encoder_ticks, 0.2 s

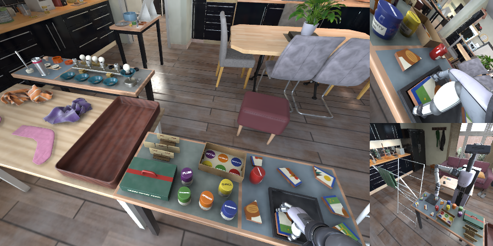R joints 132 77 11 128 36 26 -125, 393 -217 874, 0 0 -100, 91 42 0, 70, tips 13 0 105, 20 82 106, 5 83 105, -8 36 47. Torso joints 827. Base. Camera 124 31 1502, 64 29 -71, 41 -91 0
3555,2923,2169,3503,2455,2342,623,70,13,0,105,20,82,106,5,83,105,-8,36,47,827,0,0,2048

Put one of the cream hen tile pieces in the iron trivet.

3553,2924,2169,3503,2453,2342,623,55,13,7,105,20,80,106,5,79,105,-8,36,47,827,0,0,2048
